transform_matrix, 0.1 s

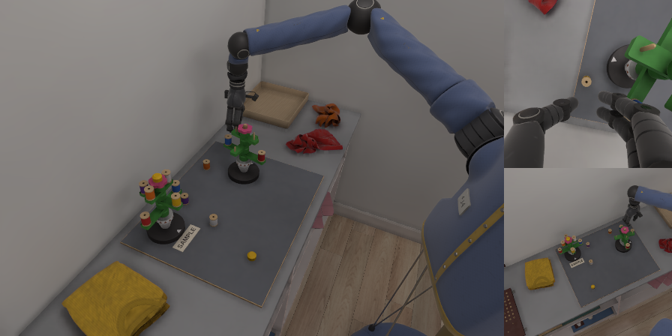R 838 -574 153, -1 2 -100, 8 100 2, 32, tips 0 -28 177, 15 26 178, -15 26 178. Base. Camera 595 651 987, 10 -75 -65, -98 -17 4
matrix: -0.996 0.084 -0.006 0.838 0.084 0.996 0.023 -0.574 0.008 0.023 -1.000 0.153; gripper: 0.032; thumb: 0.000 -0.028 0.177; index: 0.015 0.026 0.178; middle: -0.015 0.026 0.178
base: 0.000 0.000 0.000

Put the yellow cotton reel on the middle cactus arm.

matrix: -0.997 -0.075 -0.009 0.831 -0.075 0.997 0.020 -0.580 0.008 0.021 -1.000 0.132; thumb: 0.000 -0.027 0.176
